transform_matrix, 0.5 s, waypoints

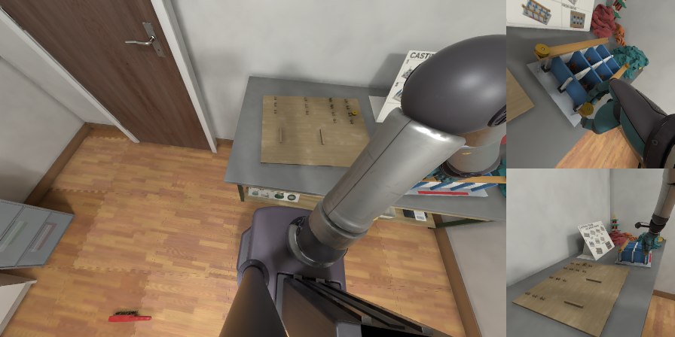R 332 -405 118, -1 2 -100, 48 -88 -2, 34, tips 15 23 125, 24 71 125, 7 72 126, -10 40 65, -21 39 59. Base. Camera 3 161 672, 44 6 -90, 14 -99 0
matrix: 0.878 0.479 -0.012 0.332 0.479 -0.878 0.019 -0.405 -0.001 -0.023 -1.000 0.118; gripper: 0.034; thumb: 0.015 0.023 0.125; index: 0.024 0.071 0.125; middle: 0.007 0.072 0.126; ring: -0.010 0.040 0.065; little: -0.021 0.039 0.059
base: 0.000 0.000 0.000

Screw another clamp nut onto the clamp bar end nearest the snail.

matrix: 0.035 0.999 -0.002 0.332 0.999 -0.035 -0.001 -0.405 -0.001 -0.002 -1.000 0.120; ring: -0.010 0.040 0.066; little: -0.021 0.039 0.060
base: 0.000 0.000 0.001
